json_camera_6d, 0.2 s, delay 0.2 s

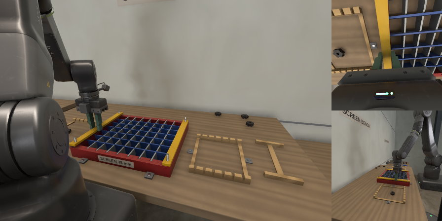R -283 68 642, 2 93 36, 95 9 -29, 24. Base. Camera 345, -2 -93 -36
{"arm": {"position": [-0.283, 0.068, 0.642], "rotation": [0.300, -0.346, 0.889, 0.954, 0.088, -0.288], "gripper": 0.024}, "base": [0.000, 0.000, 0.000]}

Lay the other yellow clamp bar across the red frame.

{"arm": {"position": [-0.284, 0.073, 0.645], "rotation": [0.302, -0.349, 0.887, 0.953, 0.089, -0.289], "gripper": 0.000}, "base": [0.000, 0.000, 0.000]}
